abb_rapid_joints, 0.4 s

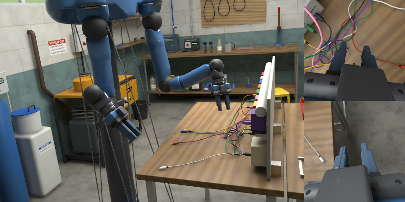R joints 52 -9 129 40 -99 -56, 392 -387 252, 65 20 -73, 30 -95 0, 28. L joints 7 3 113 16 -101 -46, 493 206 191, 27 -24 -93, -69 -73 -1, 34. Torso joints 841. Base. Camera 1127 -1192 681, -60 76 -27, 80 59 -10
T_ROB_R: MoveAbsJ [52.4,-9.1,128.7,40.3,-98.9,-55.7], vmax, fine, tool0;
T_ROB_R: g_MoveTo 28.5;
T_ROB_L: MoveAbsJ [7.2,2.6,113.1,16.2,-101.2,-45.6], vmax, fine, tool0;
T_ROB_L: g_MoveTo 33.6;
Set_torso [841.2];
Set_base [0.0,0.0,0.0];

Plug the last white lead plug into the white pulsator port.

T_ROB_L: MoveAbsJ [-5.4,0.7,109.3,21.7,-98.2,-59.0], vmax, fine, tool0;
